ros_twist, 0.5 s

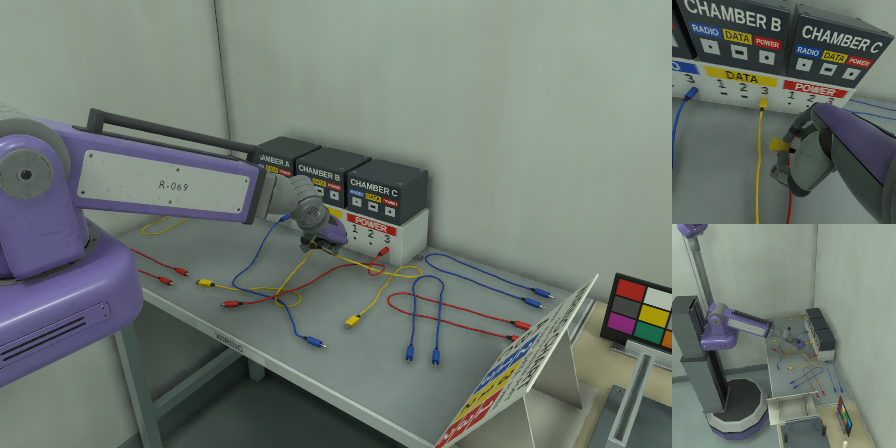R 607 73 822, -2 43 -90, 98 -17 -10, 0, tips 17 34 104, 19 60 104, 7 33 71, -8 29 65, -17 31 57. Base. Camera -95 -701 1423, 62 63 -46, 70 -71 -2

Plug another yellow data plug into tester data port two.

twist: {linear: {x: 0.037, y: 0.105, z: -0.008}, angular: {x: 0.02, y: -0.01, z: -0.95}}
gripper: {position: 0.000}
thumb: {thumb_x: 0.000, thumb_y: 0.000, thumb_z: 0.000}
index: {index_x: 0.000, index_y: 0.000, index_z: 0.000}
middle: {middle_x: 0.000, middle_y: 0.000, middle_z: -0.002}
ring: {ring_x: 0.000, ring_y: 0.000, ring_z: 0.000}
little: {little_x: 0.000, little_y: 0.000, little_z: 0.000}
cmd_vel: {linear: {x: 0.000, y: 0.000}, angular: {z: 0.000}}
